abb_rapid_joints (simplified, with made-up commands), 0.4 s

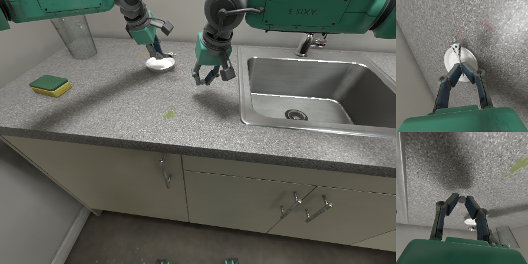R joints 105 17 82 89 89 71 -117, 583 -24 210, 32 18 -93, -19 97 12, 16. L joints 107 16 70 60 104 59 -57, 737 122 217, 41 -21 -89, -89 12 -44, 2. Torso joints 246. Base. Camera 125 -1 489, 68 -1 -74, -2 -100 0
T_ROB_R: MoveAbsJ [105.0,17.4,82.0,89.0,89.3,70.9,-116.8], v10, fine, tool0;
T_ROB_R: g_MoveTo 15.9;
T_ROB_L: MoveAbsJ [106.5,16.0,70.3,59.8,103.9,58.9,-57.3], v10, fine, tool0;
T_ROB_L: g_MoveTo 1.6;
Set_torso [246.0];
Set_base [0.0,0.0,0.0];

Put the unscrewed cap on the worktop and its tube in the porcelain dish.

T_ROB_R: MoveAbsJ [105.5,12.2,78.9,85.3,87.7,74.1,-115.6], v60, fine, tool0;
T_ROB_R: g_MoveTo 0.0;
T_ROB_L: MoveAbsJ [105.2,10.8,67.3,49.1,100.6,60.3,-61.0], v150, fine, tool0;
T_ROB_L: g_MoveTo 0.0;
Set_base [0.2,-0.1,0.0];
